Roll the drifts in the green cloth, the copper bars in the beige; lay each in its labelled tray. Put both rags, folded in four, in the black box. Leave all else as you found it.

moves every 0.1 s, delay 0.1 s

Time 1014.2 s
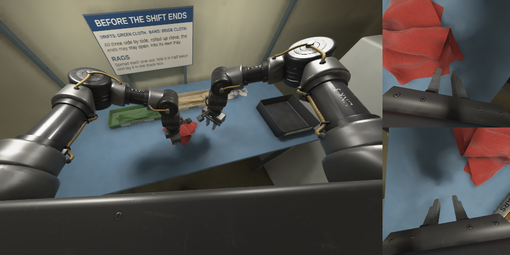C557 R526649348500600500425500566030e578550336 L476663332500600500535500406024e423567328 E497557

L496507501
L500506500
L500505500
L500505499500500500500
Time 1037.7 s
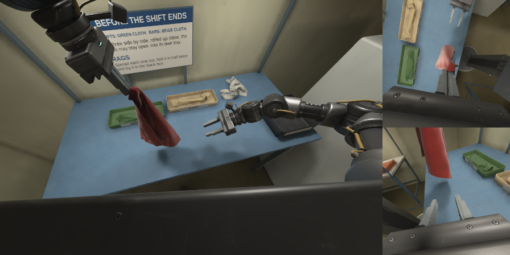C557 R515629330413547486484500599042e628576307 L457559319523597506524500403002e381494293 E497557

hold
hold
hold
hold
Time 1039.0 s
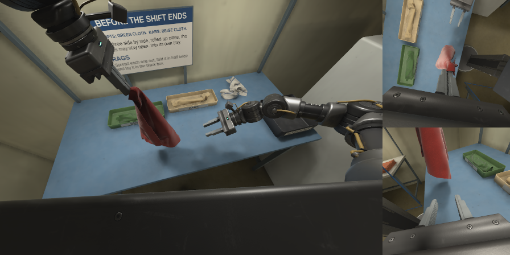C557 R515629330413547486484500599042e628576307 L457559319523597506524500403002e381494293 E497557

hold
hold
hold
hold
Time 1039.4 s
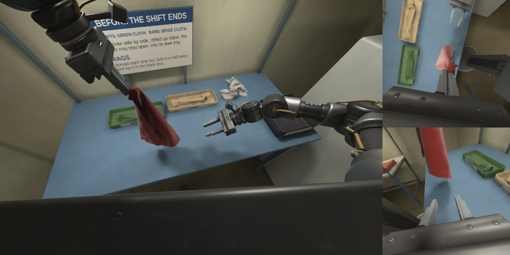C557 R515629330413547486484500599042e628576307 L457559319523597506524500403002e381494293 E497557

hold
hold
hold
hold
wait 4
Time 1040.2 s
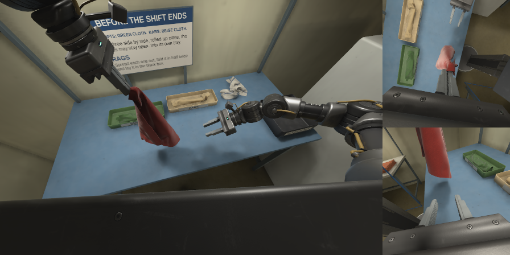C557 R515629330413547486484500599042e628576307 L457559319523597506524500403002e381494293 E497557

hold
hold
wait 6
R511501502500500495500 L514500498501501499500
R522502505501500490500 L527500497501503499500
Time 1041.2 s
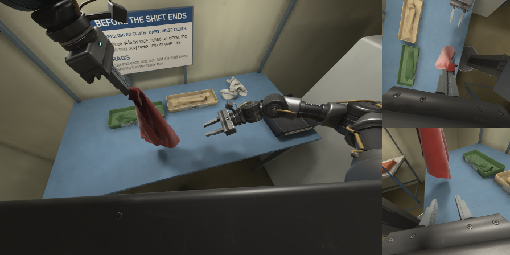C557 R517629330414549486484500599042e629575307 L459559318524597506523500403002e383494293 E497557

R527502507501499487500 L534501496501504499500
R527503506501499487500 L536501496501504498500
R527502507501499487500e503477504 L534501496501504498500
R525502506501499488500 L531500496502504498500
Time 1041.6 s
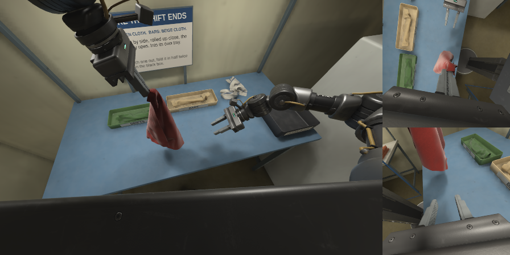C557 R528630333425564486483502599042e630566308 L473559317526596506518501402002e393491300 E497557

R519502505501500489500 L524502497502503498500
R514503503501500490500 L519505498501503498500e515498507
R511503502501499491500 L517506500
R511502503501499492500 L515506500501502499500
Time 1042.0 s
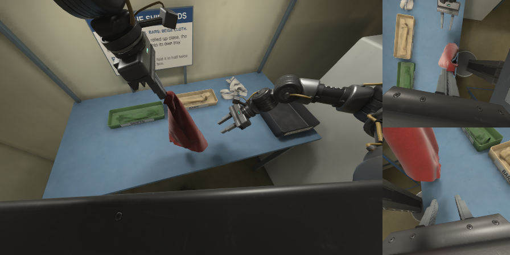C557 R536631335435575487483502599042e630561309 L482561316528596507514503401002e401491303 E497557

R511503503501500492500 L515507500501503498500
R510502502501500492500 L514507501501503498500
R506502501501500492500 L506511508501502500500
R502502501501500492500 L497517516502501501500
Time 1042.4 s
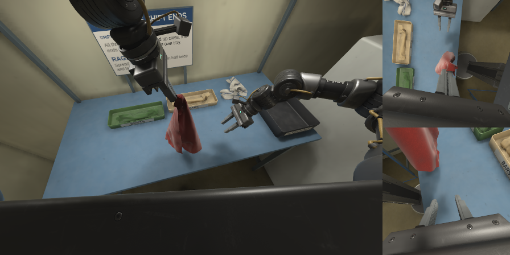C557 R540631336444582488484503599042e629558311 L488565318529595507510504401002e405493307 E497557

R500503500500500492500 L493520520502501502500
R499503500500500492500 L492520521501501502500
R499502500501499492500 L492520521501501502500
R500502500502499492500 L492520520501502502500
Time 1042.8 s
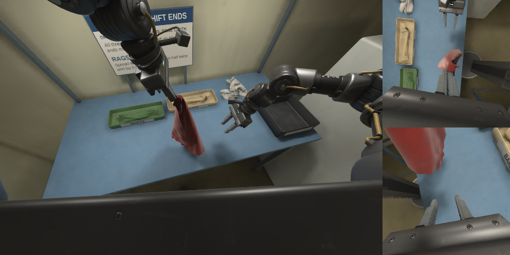C557 R540632336454588489484504599042e624555315 L485573326527596508509506401002e405498311 E497557

R499502500502500493500 L491519521
R497503500501500494497 L489519523501500501500
R497503500501500494500 L488519525501499502500e498510505
R496503501501500494500 L487519525501500502500e499510505
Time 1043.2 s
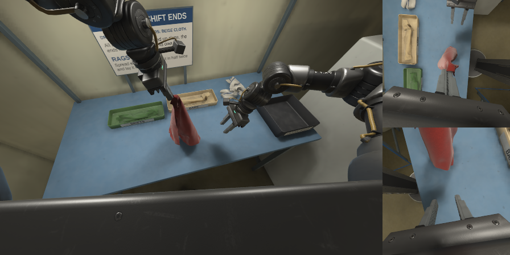C557 R539633336462592491484503599039e619554319 L480581336525597509508507401002e404504314 E497557

R497503501502500494500 L488519524e498511505
R497503501502500495500 L489518522501500501500
L493511513
R499501500500500499500 L497504505
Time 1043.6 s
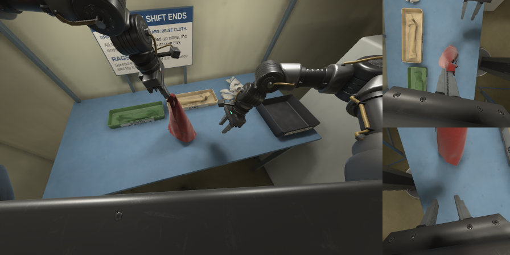C557 R538634336469595492484503599039e615553322 L476588344523597509507508401002e404508316 E497557

hold
hold
hold
hold
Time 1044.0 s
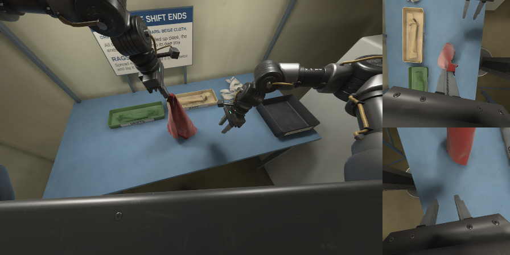C557 R538634336469595492484503599039e615553323 L476588345523597510508508401002e403508316 E497557

hold
R500500500500500500497 L499501501
R499501500501500498500 L495507509500500501500
R497503500501500495500 L491515518
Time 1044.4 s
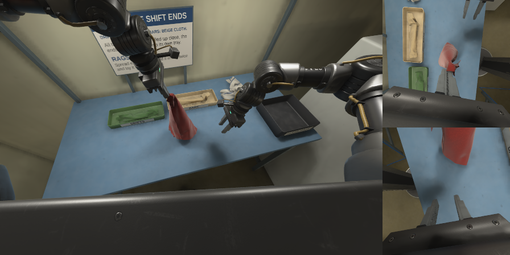C557 R537634337470595493484502599036e614553323 L475589346523597510508508401002e403509316 E497557

R495504500501500495500 L488520521500500501500
R493504501501500496500 L487522520
R492504499501500496500 L488522517501500501500
R493504498501500496500 L489521515501500502500
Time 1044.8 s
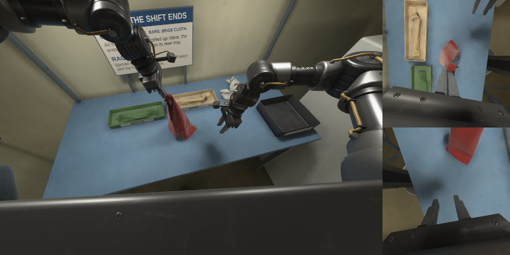C557 R535636336476597494484502599036e608552326 L470598354521597510507508401002e403515319 E497557

R494504498501500496497 L489520515
R493504499501500496500 L489520516
R493504500501500497500 L489521517500500501500
R492504500501500497500 L488522517
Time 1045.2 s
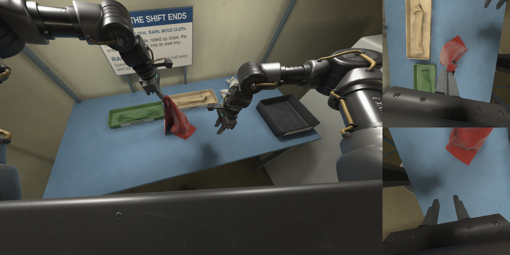C557 R532637336481598496484501599033e602552329 L465607362520598510507508401002e403521321 E497557

R493504499501500496500 L488522516501500501500
R493503499501500496500 L489521515501499501500e504509504
R491504499501500497500 L490521515e504510504
R489505499501500497500 L491522514
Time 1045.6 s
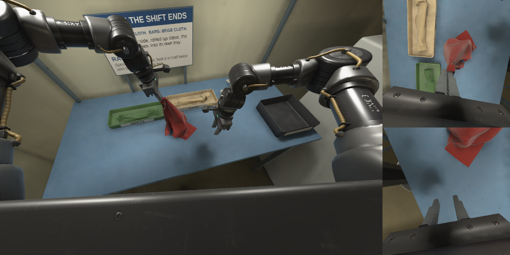C557 R529639336487599497484501599033e595552332 L461616368518598510508509401002e404526323 E497557

R488505500500500497500 L491524514
R488504501500500497497 L490524515
R488505500501500497500 L490524514
R488505499501500497500e479498505 L490523514
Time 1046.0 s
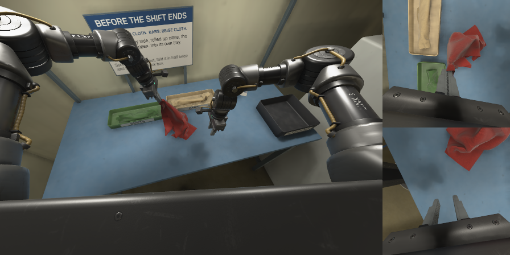C557 R524641336491600498484501599030e587553334 L457626374518598510508509401002e405534325 E497557

R488504499501500497500e478495505 L490523514
R488504500501500497500e479493504 L491522513
R489504500e480494504 L493519509
R491502500501500498500e483494503 L496513507
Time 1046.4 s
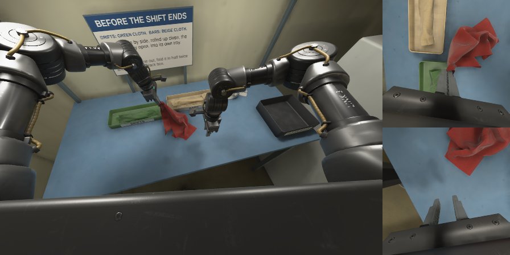C557 R519643336495600499484501599030e578551336 L453635380518598510508509401002e408541326 E497557

R492502500501500498500e483496503 L497513505
R493502500501500498500 L497511505
R492502500500500498500 L497511505
R493502499500500498500 L497512504
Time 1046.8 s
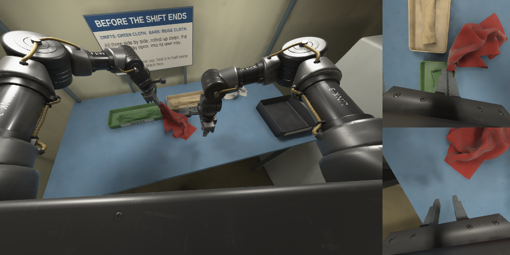C557 R515644336498600500484500599030e571550337 L451640382518598510508509401002e409545327 E497557

R495501500 L498507503
hold
hold
hold
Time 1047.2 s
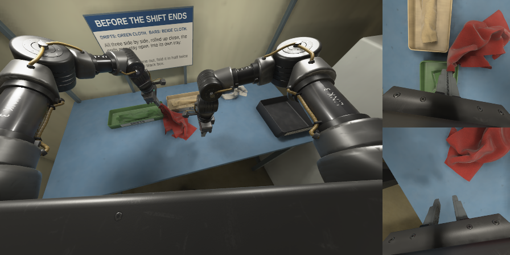C557 R514644336499600500484500599030e570550337 L451642383518598510508509401002e410546327 E497557

L500500500
R500501500500499499500 L500501501
R500501502500496499500 L502507501499501501500
R500502505500492500500 L505513501499502501500
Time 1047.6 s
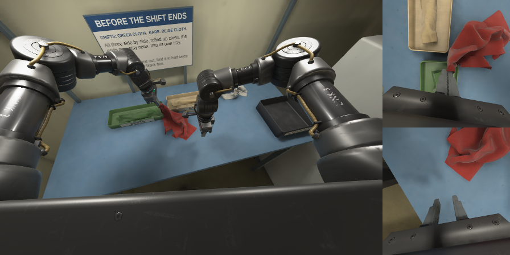C557 R514644336500600500482500598030e569550337 L451643383518598510507509401002e411547328 E497557

R501502506500490500500 L506516501499502502500
R502503506500490500500 L506516501
R501502506500490500500 L506516501499501501500
R500502506500490500500 L505514501499502501510
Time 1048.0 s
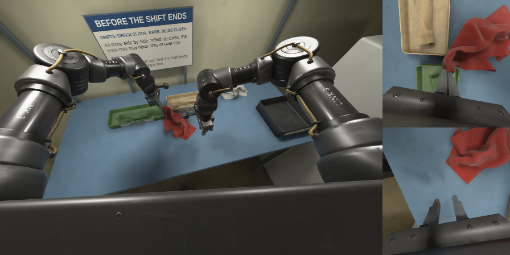C557 R514645339500600499468500595030e569550337 L454650384516598508505507400002e416552329 E497557

R499502507501488500500 L503509501
R499502507501486500500 L501504500500501500522
R498502508500486500500 L500500500500500500500
R498502508500486500500 L500500499500500500511
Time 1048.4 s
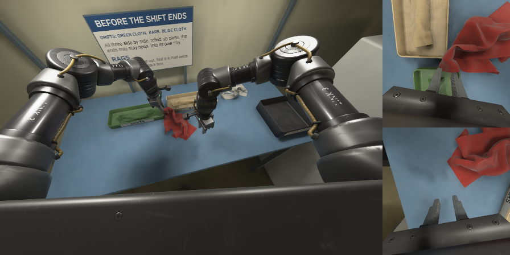C557 R514646342500600500450500587030e568549337 L454652384516598507504506400024e419554329 E497557

R498502507500486500500 L500500500
R498503507500486500500 L499499499500501500500
R497504507500486500500 L495495495501505500500
R497505507500486500500 L491491491502511499504
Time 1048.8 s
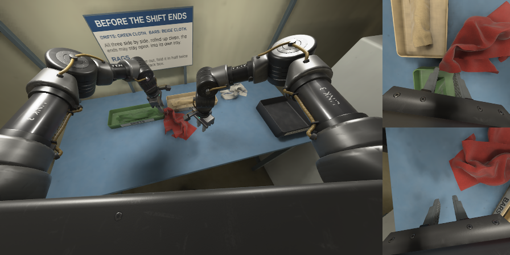C557 R513647345500600500433500574030e566549337 L454651383516598507501507400035e417552329 E497557

R496506507500485500500 L488489489502514499500
R496506506500485500500 L488489489501514499500
R496506507501486500500e492499500 L489488489501514499500
R496506507501486501500e493498501 L490490489502514499500
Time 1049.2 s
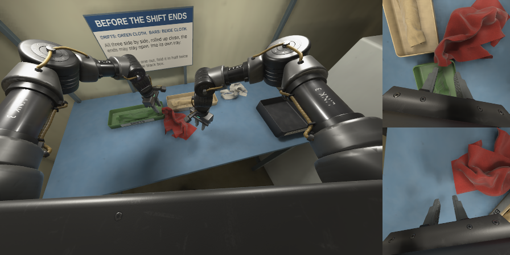C557 R511649348500600500418500558030e563550337 L449646379519598506480510402039e409547327 E497557

R496505506500486500500 L495495486502515499500
R496505505500486500500 L500501483503516500500
R495505505500486500500 L503503481504516500500e484501495
R495506504500486500500 L503504481504515500500e484503495
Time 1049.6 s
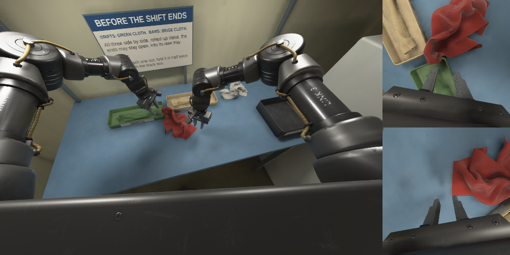C557 R509651351500600500408500540030e559549337 L448645372521598506459514410039e402544325 E497557

R495505504500486500500 L503504481503516500500e489500496
R495505504500486500500 L504504482503516500500
R496505505500486500500 L504504482503516500500
R496504505500486500500 L504503482504516500500
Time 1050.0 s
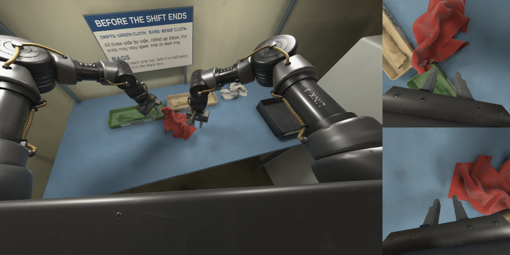C557 R507653353500600500402500520030e555550337 L450647364522597506439518423039e398544323 E497557

R495505505500486500500 L503504481504516500500
R495505505501486501500 L504505481504516500500e490504496
R495506503501488501500 L506507484503515500500e493508498
R496506502500489500500 L509509486503515500500e499508500
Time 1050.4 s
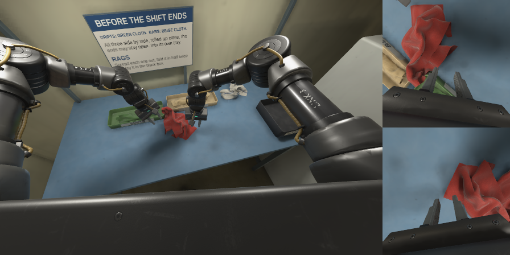C557 R505655355499600500400499500030e553550337 L451649357523597506423522440039e395545322 E497557

R496507501500490500500 L512509488504516500500e502506502
R497507501500490500500 L512511487504515500500
R497507502500490500500 L512510487504515500500e502510501
R496507501500490500500 L510510488504514500500e500513500
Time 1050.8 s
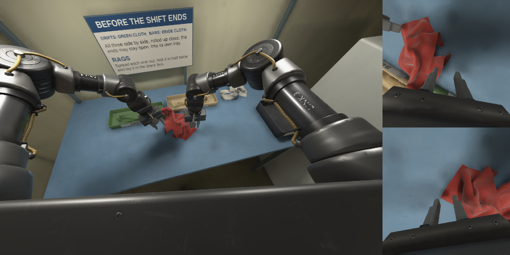C557 R504659355500600500401500484030e549552336 L456653351525597506411525461039e396549322 E497557

L506506492502509500500e498511499
R499501501 L502502497e500504500
R501501500500500500500
hold
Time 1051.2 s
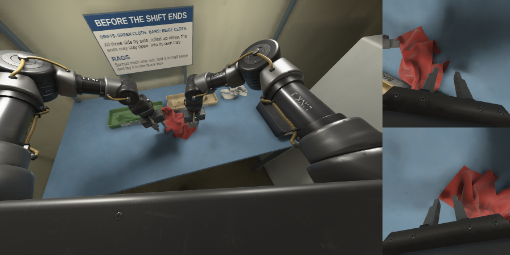C557 R503659355500600500402500479030e548552336 L458654349525597506409526469039e396551322 E497557

R500501499
R499504500500501500500 L502505500500498502500
R498507500500503500500 L504509501500495503500
R499508500500503499500 L506512501499494504500
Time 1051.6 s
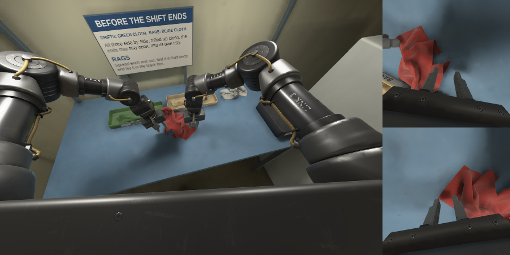C557 R503661356500600500402500481030e548553336 L459656349523597507409524465039e398552323 E497557

R499508501500503499500 L506511501499495504500
R499508501501503500500 L506511500499495504500
R499508500501503500500 L505511500500495504500
R499508500 L503511500500496502500
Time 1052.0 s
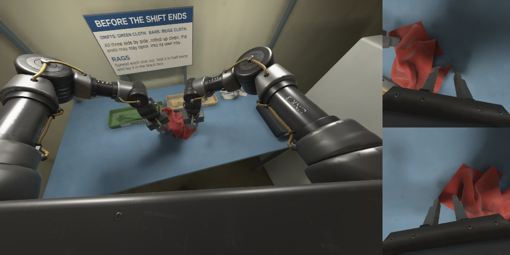C557 R502664356500600500401500485030e546556335 L461661350516598507411518458039e404556325 E497557

R499507500 L502511500
R500507500 L501510500500500500500
R500507500 L500510500
L500506500
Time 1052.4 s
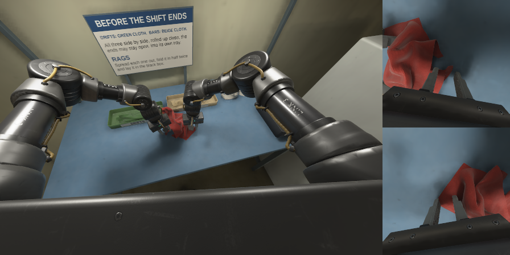C557 R502666356501600500401501486030e545558335 L462665350516598507411517457039e406559326 E497557

hold
R500505500499500500493 L500502501500500500495
hold
hold
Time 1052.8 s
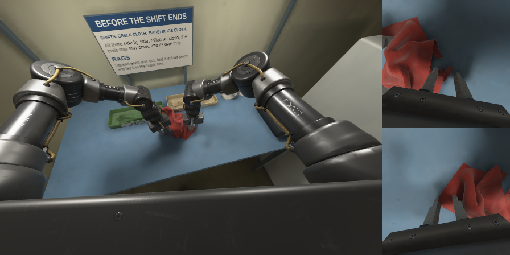C557 R502666356500600500401500486023e545559335 L461666350516599507411517457034e406559326 E497557

hold
R501505500500500500496 L501502501500500500493
hold
hold
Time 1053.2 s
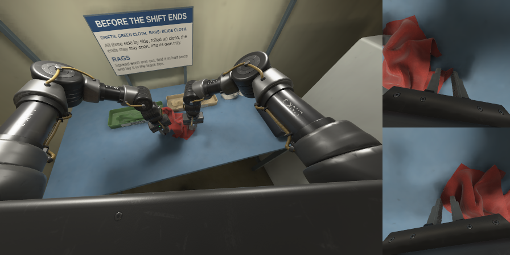C557 R502666356500600500401500486020e545559335 L462666350515599507411517457027e406559326 E497557

R500505499500500500494 L501501501500500500490
L501501501500500500490
hold
R501505500500500499495 L499502500500500500495
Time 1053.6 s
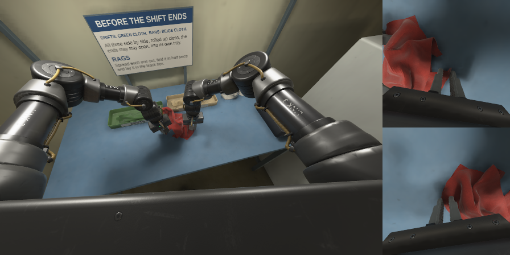C557 R502666356500600500401500486014e545559335 L462666350515599508411517457017e406559326 E497557

hold
hold
L500502501
R500505500500500500497 L500502501499500500495
